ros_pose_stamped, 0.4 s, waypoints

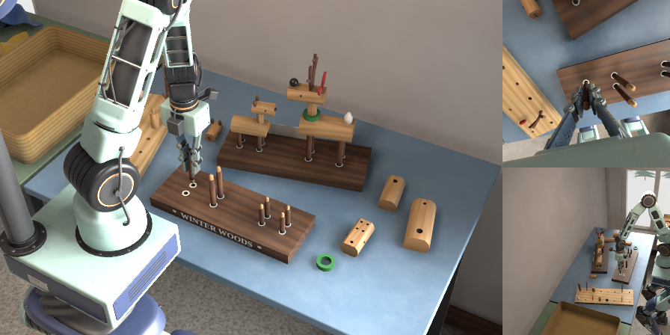R 355 51 101, 0 0 -100, 1 -100 0, 12. Base. Camera -602 -708 1208, 63 38 -68, 51 -86 -2
pose: {position: {x: 0.3553, y: 0.0505, z: 0.1005}, orientation: {x: 1.000, y: 0.007, z: -0.002, w: 0.002}}
gripper: {position: 0.0124}
base: {forward: 0.0000, left: 0.0000, turn_left: 0.000}

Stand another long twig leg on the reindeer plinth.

pose: {position: {x: 0.3555, y: 0.0504, z: 0.0931}, orientation: {x: 1.000, y: 0.007, z: -0.002, w: 0.001}}
gripper: {position: 0.0000}
